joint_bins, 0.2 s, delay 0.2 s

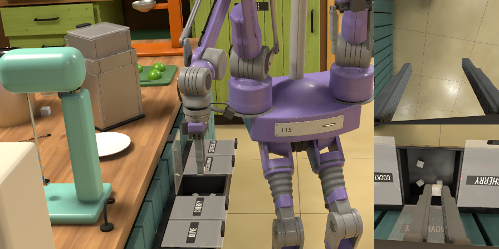R joints 28 21 114 4 82 80, 414 -417 843, 0 -1 -100, 95 -31 0, 15. L joints -25 10 66 -4 82 26, 413 -15 1123, 0 0 -100, 0 100 0, 80. Torso joints 255. Camera 1873 -580 1571, -92 9 -38, 12 99 -8

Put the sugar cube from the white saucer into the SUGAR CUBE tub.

127 136 139 128 127 126 31 128 128 128 128 128 128 255 128
